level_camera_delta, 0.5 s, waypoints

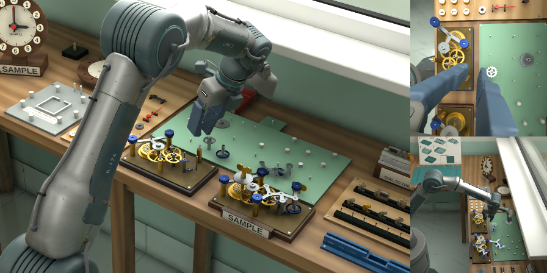R 41 859 1295, -31 94 16, 75 13 65, 22. Base. Camera 934, 3 56 83, 100 -5 0

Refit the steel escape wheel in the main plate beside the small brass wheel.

R523535553513507532500 B500500500
